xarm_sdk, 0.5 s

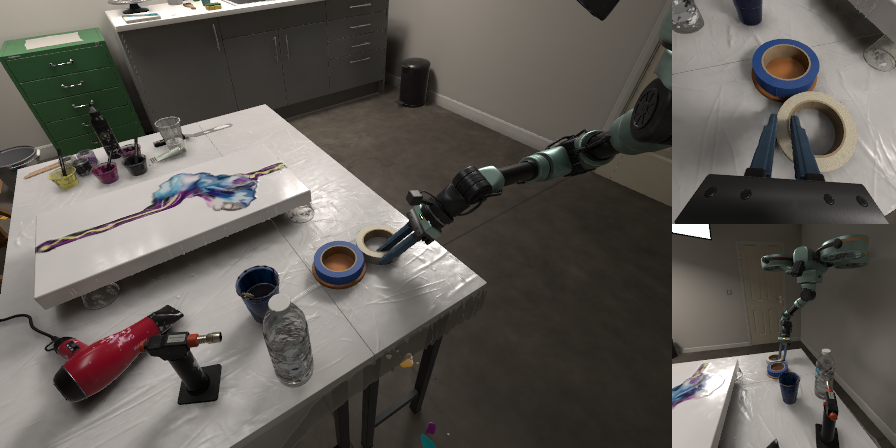R 470 15 761, 66 25 -70, 36 -93 0, 18. Camera 430 580 1349, 19 -73 -66, -97 -22 -4
arm.set_servo_cartesian([469.6, 15.4, 760.8, 179.7, -45.2, 21.3])
arm.set_gripper_position(192)

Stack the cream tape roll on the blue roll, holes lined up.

arm.set_servo_cartesian([470.4, 15.9, 803.5, 179.7, -45.2, 19.8])
arm.set_gripper_position(0)
